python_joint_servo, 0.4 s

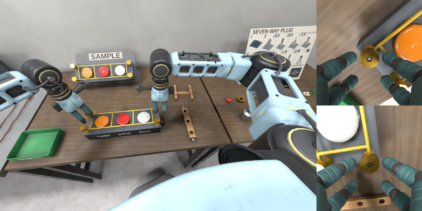R joints 83 52 -84 120 86 -92 93, 406 -166 94, 0 0 -100, 90 -44 0, 33, tips 18 -25 131, 19 25 131, -19 24 131, -19 -24 131. L joints 95 39 -97 95 -87 85 -93, 497 152 94, 0 -1 -100, -85 -52 0, 32, tips 18 24 131, 19 -24 131, -19 -24 131, -19 24 131. Torso joints 686. Base. Camera 121 -30 528, 54 -24 -80, -41 -91 0
right.servo_j([1.447, 0.910, -1.466, 2.091, 1.502, -1.613, 1.630])
right.gripper.move(0.033)
right.move_thumb(0.018, -0.025, 0.131)
right.move_index(0.019, 0.025, 0.131)
right.move_middle(-0.019, 0.024, 0.131)
right.move_ring(-0.019, -0.024, 0.131)
left.servo_j([1.650, 0.689, -1.697, 1.666, -1.514, 1.479, -1.624])
left.gripper.move(0.032)
left.move_thumb(0.018, 0.024, 0.131)
left.move_index(0.019, -0.024, 0.131)
left.move_middle(-0.019, -0.024, 0.131)
left.move_ring(-0.019, 0.024, 0.131)
torso.move(0.686)
base.move(0.000, 0.000, 0.000)

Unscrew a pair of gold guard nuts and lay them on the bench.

right.servo_j([1.418, 0.865, -1.442, 2.115, 1.489, -1.634, 2.822])
right.gripper.move(0.020)
right.move_thumb(0.018, -0.019, 0.131)
right.move_index(0.019, 0.018, 0.131)
right.move_middle(-0.019, 0.019, 0.131)
right.move_ring(-0.019, -0.018, 0.131)
left.servo_j([1.634, 0.636, -1.686, 1.556, -1.513, 1.490, -2.802])
left.gripper.move(0.020)
left.move_thumb(0.018, 0.017, 0.131)
left.move_index(0.019, -0.017, 0.131)
left.move_middle(-0.019, -0.017, 0.132)
left.move_ring(-0.019, 0.017, 0.132)
torso.move(0.688)
